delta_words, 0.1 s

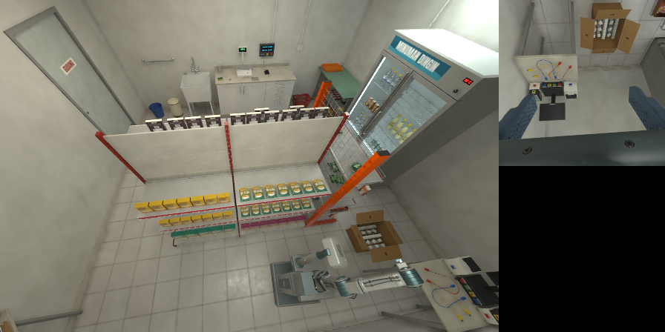R 932 1138 50, 58 81 13, -21 0 98, 110. Base. Camera 1804, 1 82 57, 100 -2 0

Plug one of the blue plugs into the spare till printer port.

R left 1 B565500498
